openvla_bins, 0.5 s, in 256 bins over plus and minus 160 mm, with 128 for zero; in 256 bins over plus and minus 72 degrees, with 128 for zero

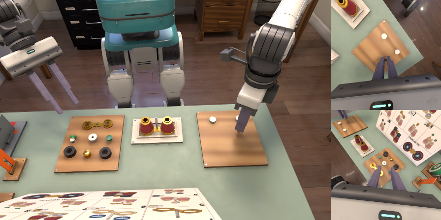R -265 -14 600, 45 84 31, -71 55 -44, 35. L 211 40 619, 3 65 76, 52 -66 54, 11. Base. Camera 559, -3 -65 -76

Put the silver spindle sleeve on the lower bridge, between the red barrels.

128 128 128 128 128 128 70 69 93 95 128 117 115 1 128 128 128
